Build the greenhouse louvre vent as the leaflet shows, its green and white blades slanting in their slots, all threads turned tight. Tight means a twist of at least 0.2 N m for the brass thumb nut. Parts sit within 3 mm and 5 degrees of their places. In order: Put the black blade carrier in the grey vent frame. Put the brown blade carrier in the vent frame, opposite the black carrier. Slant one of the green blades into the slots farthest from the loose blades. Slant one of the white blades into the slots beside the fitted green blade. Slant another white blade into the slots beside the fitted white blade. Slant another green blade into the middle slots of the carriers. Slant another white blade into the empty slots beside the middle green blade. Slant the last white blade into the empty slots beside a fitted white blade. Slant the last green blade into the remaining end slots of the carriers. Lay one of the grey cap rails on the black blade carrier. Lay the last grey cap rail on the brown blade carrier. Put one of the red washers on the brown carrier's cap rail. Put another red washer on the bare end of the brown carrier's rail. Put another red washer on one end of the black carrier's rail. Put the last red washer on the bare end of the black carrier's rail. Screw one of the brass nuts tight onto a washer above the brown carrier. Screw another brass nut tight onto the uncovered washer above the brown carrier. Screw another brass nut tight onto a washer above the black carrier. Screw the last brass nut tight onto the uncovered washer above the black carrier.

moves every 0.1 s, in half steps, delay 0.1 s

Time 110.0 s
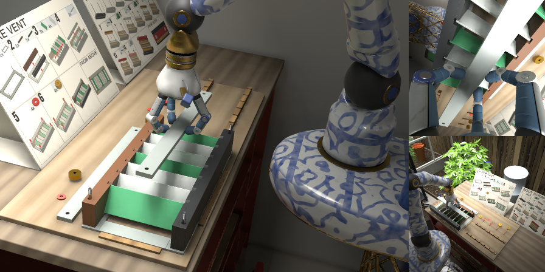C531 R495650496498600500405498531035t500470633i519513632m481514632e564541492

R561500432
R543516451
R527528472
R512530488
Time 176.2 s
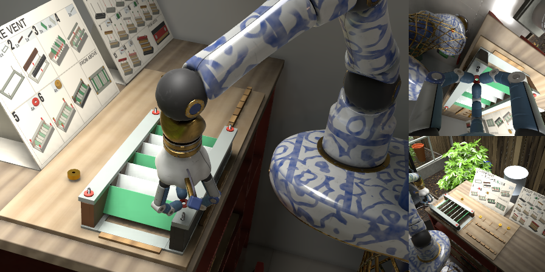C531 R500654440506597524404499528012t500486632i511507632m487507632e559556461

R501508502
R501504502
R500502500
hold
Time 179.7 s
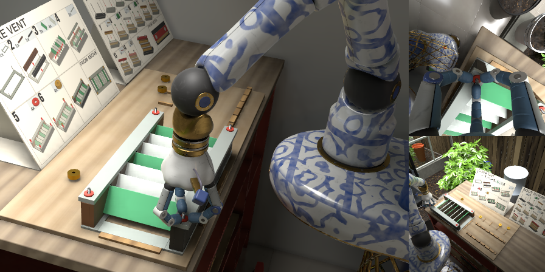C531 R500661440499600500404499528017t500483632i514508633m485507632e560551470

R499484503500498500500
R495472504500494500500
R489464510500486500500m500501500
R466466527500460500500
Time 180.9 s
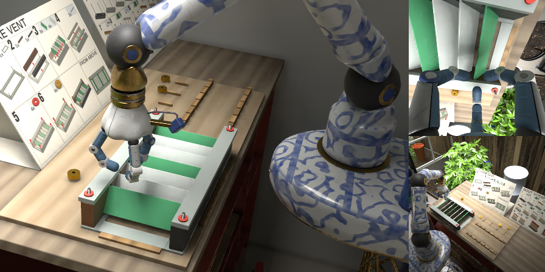C531 R470655465499600500448500415029t500478633i519511633m481511632e540556486

R407518576499384503500
R409530575499386503500
R418544569499396503500
R441558549501426502500
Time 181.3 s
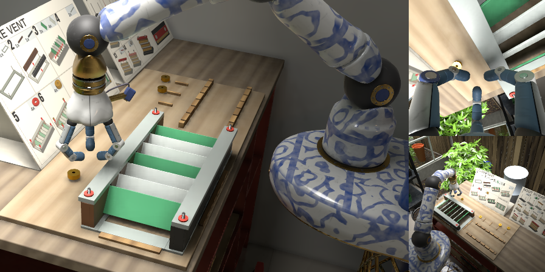C531 R451659482499600500529500404029t500478633i519511633m481511632e526569498

R468562526501458502500
R488550508501482502500
R496534500499494503500
R499522498
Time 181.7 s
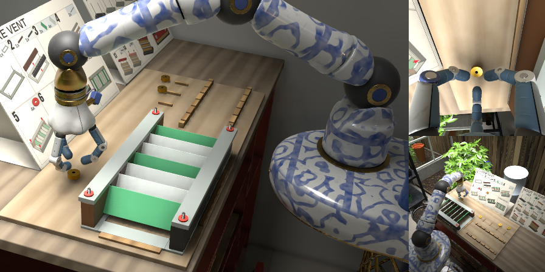C531 R442671489500600500562500422029t500478633i519511633m481511632e518581503

R499514498
R502506499
hold
hold
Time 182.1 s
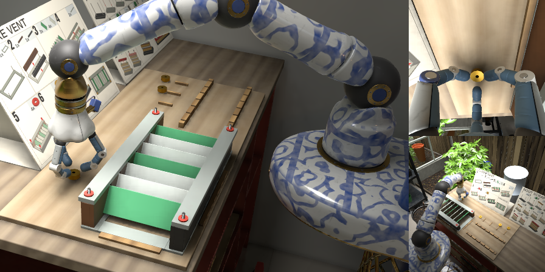C531 R442674489499600499562500422029t500478633i519511633m481511632e517582503

hold
R500508500
R503516501502500499500
R503522501
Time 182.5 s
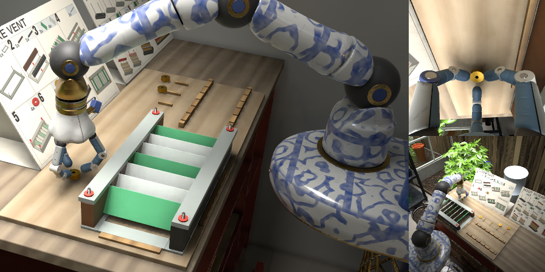C531 R442675489499600500562500422029t500478633i519511633m481511632e517582503

R502520499
R500514500
R500508500
hold
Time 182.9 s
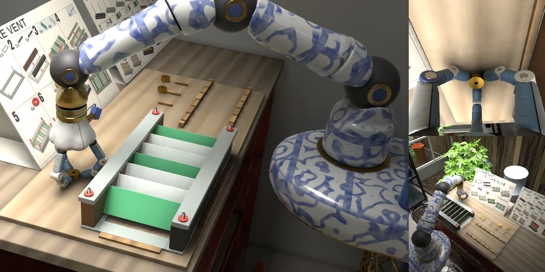C531 R442679489499600500562501422029t500478633i519511633m481511632e516584503

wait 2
Rt500505500i496497500m504497500
hold
Rt500505500i495497500
Rt500500499i499500499m501500499
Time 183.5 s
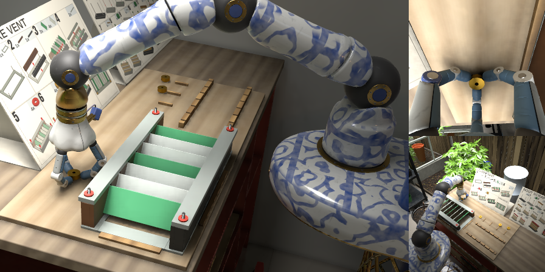C531 R442679489499600500562501422024t500481633i517510633m483510633e516584503

Rt500503497i494497496m506497496
Rt500507495i489494492m511494493
Rt500510494i487492490m513492491
hold
Ri489493492
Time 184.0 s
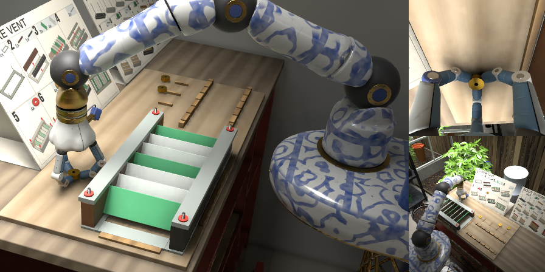C531 R442679489499600500562501422020t500481632i515509632m484509632e516584503

Rt500506496i493495496m507495495
hold
hold
R500494500
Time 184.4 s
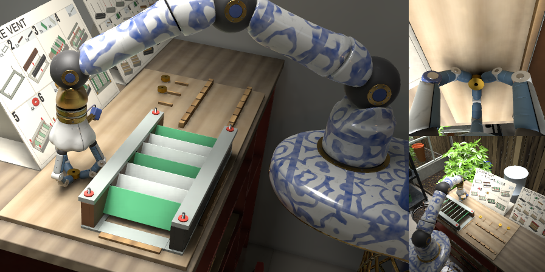C531 R442679489499600500562501422020t500481632i515509632m484509632e516584503

R500486500
R501474497500498500500
R503462492500494500500
R512444474500476500500
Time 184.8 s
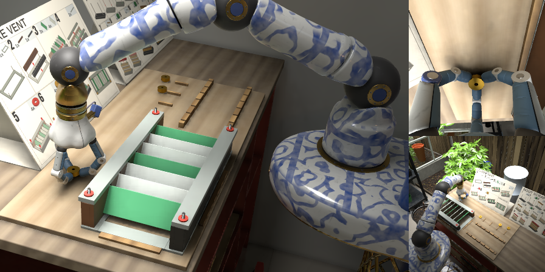C531 R442677489499600500563501422020t500481632i515509632m484509632e517583503

R522432452500456500500
R531424428500438500500e528454476
R535426415500426500500t500507496i492494495m509494495e527458472
R537432410499422498500t500508495i490493493m510494493e525468473
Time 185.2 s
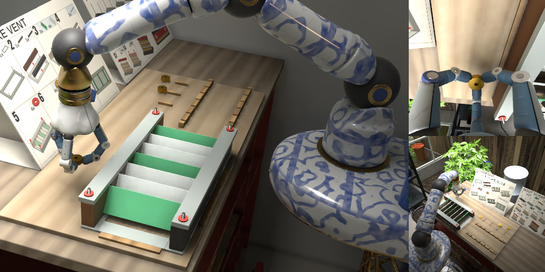C531 R446663480498600500582501443020t500481632i515509632m484509632e522575500

R537438410499420498500t500509494i489493492m511493492
R536452417499426498500
R531468428500438500500t500509495i489493493
R520492453500458500500
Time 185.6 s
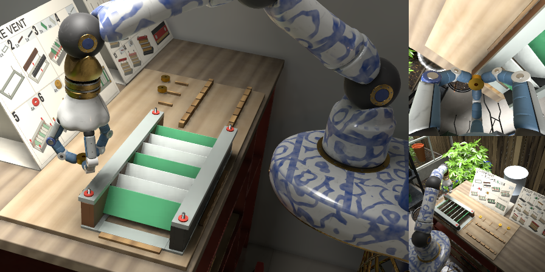C531 R454651461499600500600501496020t500481632i515509631m485509631e526569495

R512512473499476498500
R506522489499490498500
R502520495
R500514500
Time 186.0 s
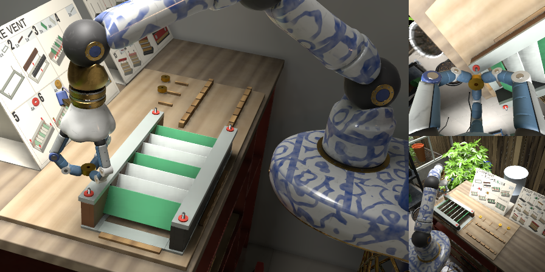C531 R457652454499600500598501518020t500481632i515509631m485509631e526569492

R498510501
R499508503
hold
hold
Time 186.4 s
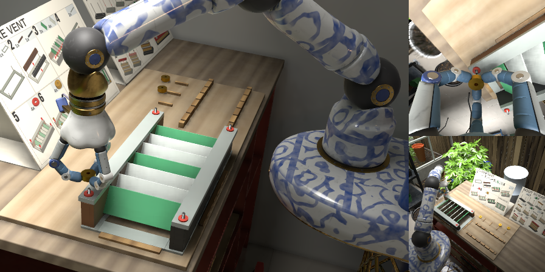C531 R457654454499600500598501518020t500481632i515509631m485509631e526570492

R500500500i490492493m510492493
hold
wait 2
R502504499
R502508499
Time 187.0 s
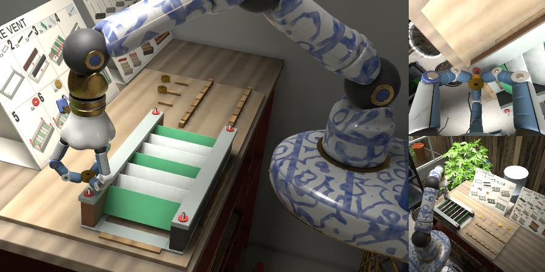C531 R457655454499600500598501518020t500481632i515508631m484508631e526570492

R502510499
R500512500
R500512500
R500512500
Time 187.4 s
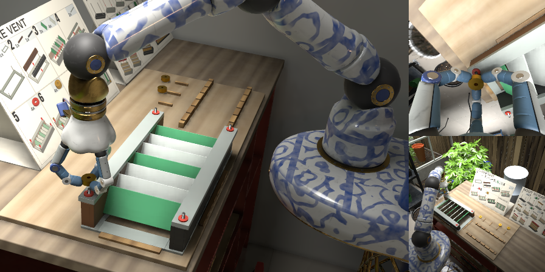C531 R457657454499600500598501518020t500481632i515508631m484508631e525571492

R500510500
R500510500
R500510500
R500510500
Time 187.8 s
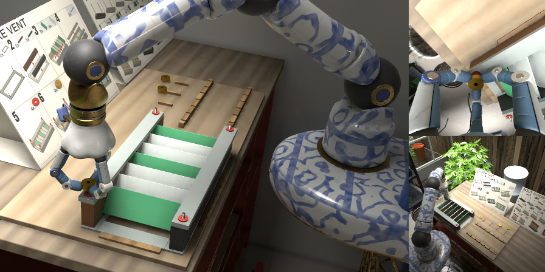C531 R457659454499600500598501518020t500481632i515508631m484508631e525572492

R500506500
R500502500t500508495i492492494m509493494
Rt500509494i491491493m510493493
Rm510492493
hold
R500502500500512500500i490492493
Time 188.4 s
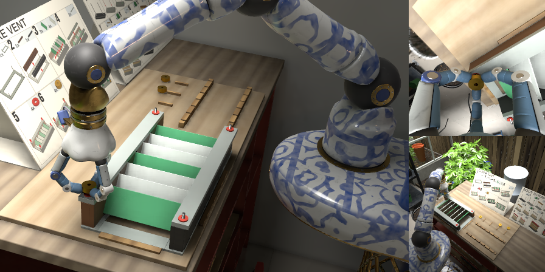C531 R457661454499600500598501518020t500481631i515508631m484508631e525572492

R499502498500532500500
R499502498502564499500
R499502498502596499500
R499502498500614500500
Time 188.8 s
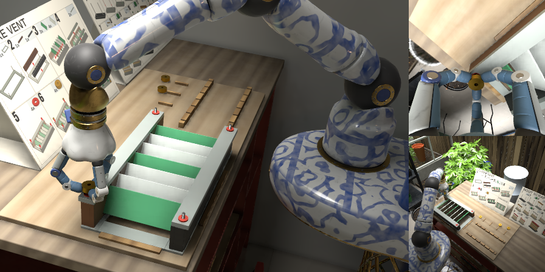C531 R457661454499600500600501494020t500481631i516508631m485508631e525572491

R500502500500618500500
R500502500500618500500
R500502500500618500500
R500502500500618500500
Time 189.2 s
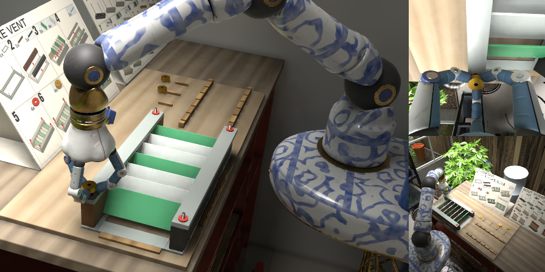C531 R457661453499600500563501423020t500481631i516508631m485508631e527571486

R500502500499618498500
R500502500499620498500e508504470
R500502500502616499500
R501502502502618499500
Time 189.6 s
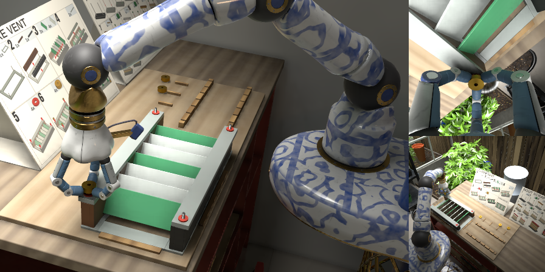C531 R457661453499600499483499401020t500481631i515508631m485508631e529571481

R501502502500618500500
R501502502500618500500
R501502502500616500500
R501502502500618500500
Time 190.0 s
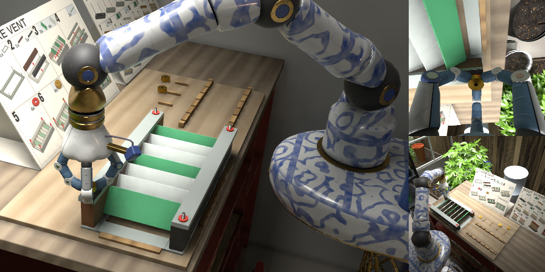C531 R456661453499600500415499447020t500481631i516508631m485508631e530571476

R501502502500618500500
R501502502500618500500
R501502502500616500500
R501502502500618500500e509508472
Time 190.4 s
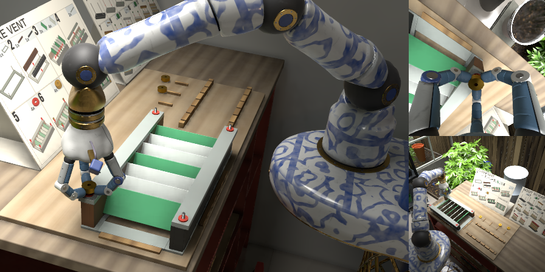C531 R456661454499600500404499529020t500481631i515507631m485508631e532572472

R501502502502616499500
R503502501502616499500t500510495m509491493
R502502499500616500500
R500502500500618500500
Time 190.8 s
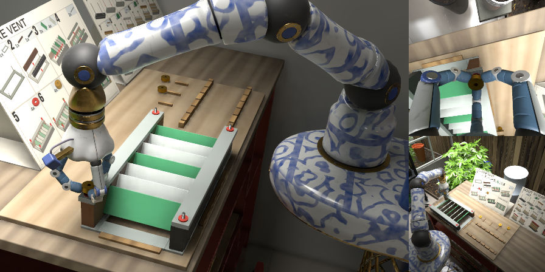C531 R457661454500600500458500591020t500481631i516507631m485508631e534574467

R500502500500616500500
R500502500502618499500
R500502500502616499500
R500502500500598500500e507516477
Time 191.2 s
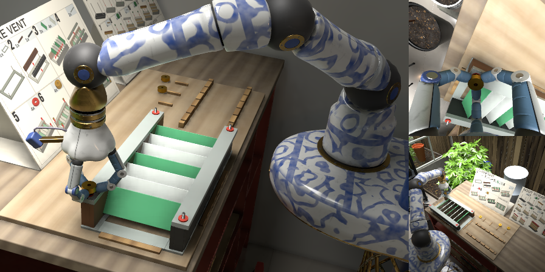C531 R457661454500600500541501591020t500481631i515507631m484508631e535576463

R500502500500576500500
R498502501500544500500
R498502501502518499500
hold
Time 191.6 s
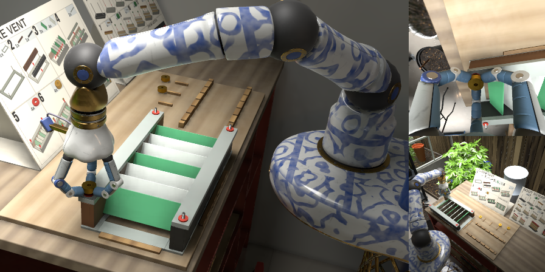C531 R457661454499600499584501555020t500481631i515508631m484508631e537578459

R498502501500500500500
hold
hold
R499502498502492499500t500509495i492493494m509492494
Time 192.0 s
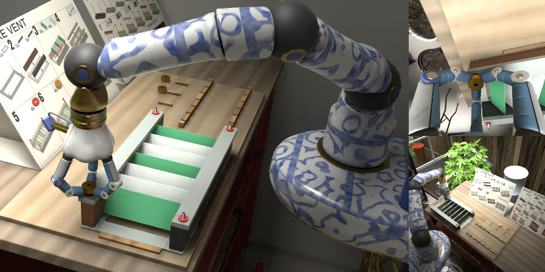C531 R457661454499600499585501553020t500481631i515508631m484508631e537578459

R499502498502484499500t500504498i496497498m504496498
R499502498500476500500t500499500i500499500m501500500
R499502498500468500500i501500500m499501500
R499502498500458500500t500498500i502500500
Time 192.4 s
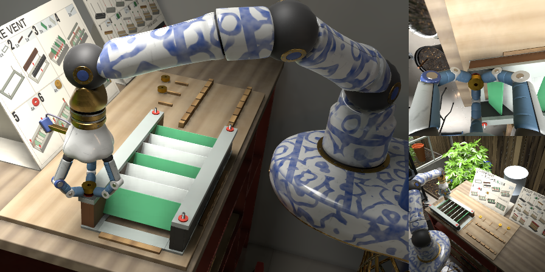C531 R457661454499600500580500560021t500480632i515509632m483508632e536578460

R499502498500444500500t500498500i502500500m498501500
R500502500500422500500t500497500i502500500m498501500
R498500501500400500500t500499500
R498498501500390500500i501500499
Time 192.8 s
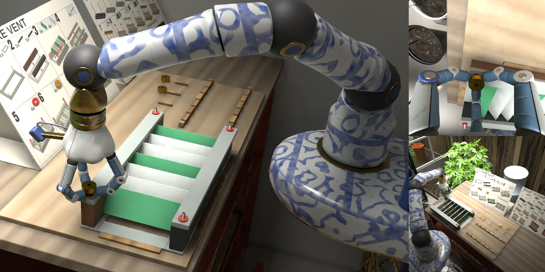C531 R457661453499600500549500587026t500477632i518510632m482509632e536577462

R500498500499388498500
R500500500499386498500i501501500m500501500
R500500500498388501500e494490516
R500500500498388501500i501501501
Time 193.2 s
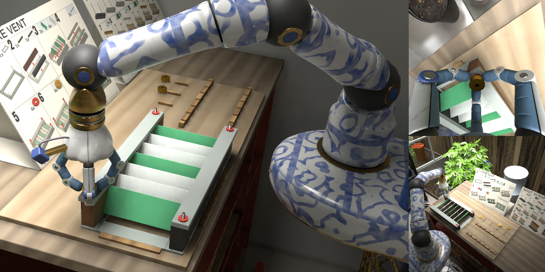C531 R457661453500600500470500596028t500477632i519510631m481510632e534575466

R501498497500388500500t500500501i501501501m499501501
R498498501500386500500i501501501
R500500500499388498500m499501501
R500500500499388498500
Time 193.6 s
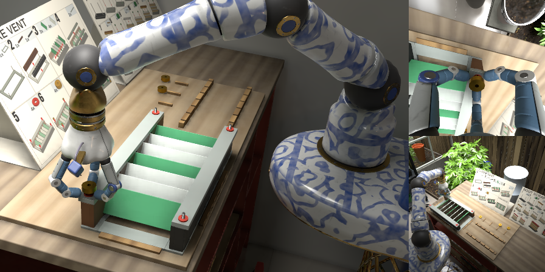C531 R457661453499600500410499544029t500477632i520511632m480511632e533573470

R499500498500388500500t500499500
R500500500500388500500
R502498499499386498500
R502498499499388498500e494498516
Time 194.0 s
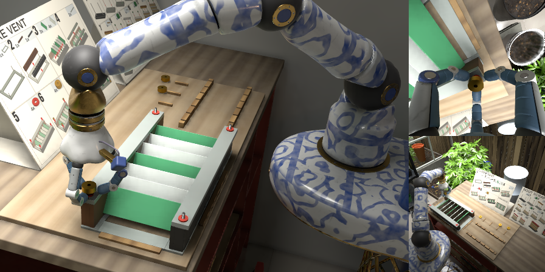C531 R457661453499600500406500465030t500476633i520511633m480511633e531572475

R502500499500390500500
R502500499500388500500
R502500499499386498500
R500500500499388498500
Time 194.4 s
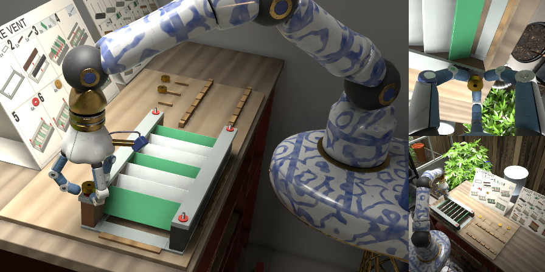C531 R457661453499600501462500408030t500476633i520511633m480511633e529571479

R502500499498390501500
R503500501498388501500
R503498501500388500500
R500500500500388500500
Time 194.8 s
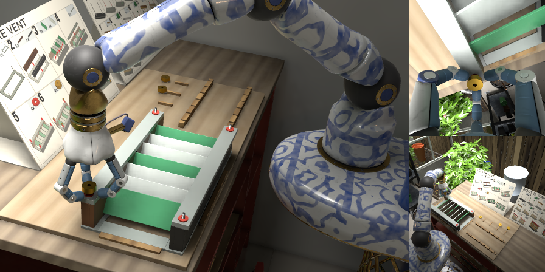C531 R457661453499600500542500409030t500476633i520511633m480511633e527571485

R500500500500386500500
R501500502500388500500e492504517
R501498502500392500500
R500498500499410498500
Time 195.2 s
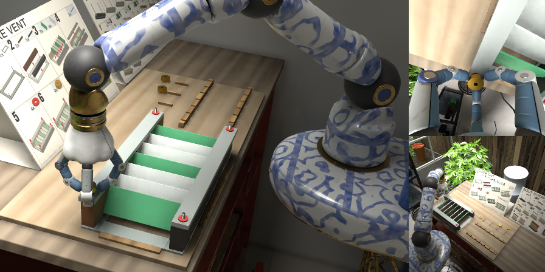C531 R457661453499600501595501468030t500476633i520511633m480511633e526572489

R500498500499434498500
R500500500498464501500
hold
R501500502500498500500
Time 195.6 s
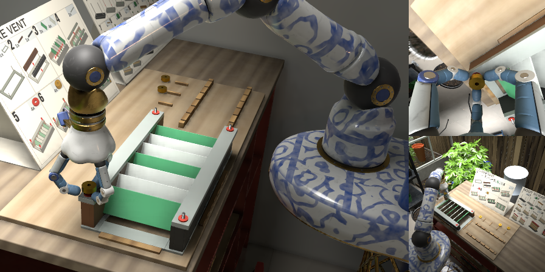C531 R457661453500600500598500518030t500476633i520511633m480511633e524572492

hold
hold
R498498501500506500500t500503500i497499500m503499500
R499500503500510500500t500506500i496498500m504498500
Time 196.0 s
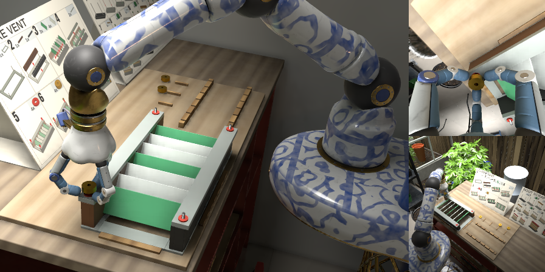C531 R457661453500600500598500519030t500476633i520511633m480511633e524572492

R499500503500514500500i496498500m504498500
R500500500500520500500t500499500i496497500m504497500
R502500499500528500500i501500500m504497500
R502500499500540500500t500502498i496498498m503498498
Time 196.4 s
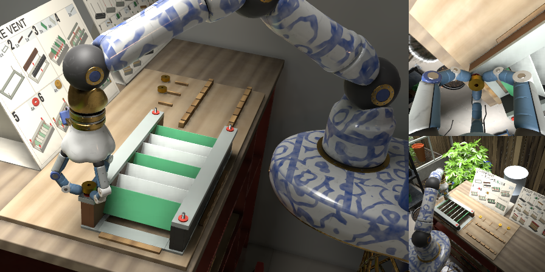C531 R457661454500600500600500509023t500480633i517510633m484510633e524572491

R500500500500570500500t500507496i491496494m507496494
R498500501500600500500t500511494i487493491m511493491
R498498501500616500500t500508496i490494493m509493493
R500498500500620500500t500508496i490494493m509492493
